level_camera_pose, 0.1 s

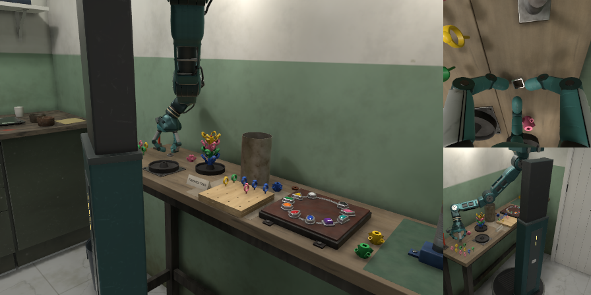R -207 387 1300, 0 100 0, 98 0 20, 31, tips 0 -24 137, 21 12 137, -20 12 136. Base. Camera 1254, 1 27 96, 100 -3 0
R448597575500600500598500520031t500500500i500500500m500500500 B500500500

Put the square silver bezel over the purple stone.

R448600575500600500598500520031m501499500
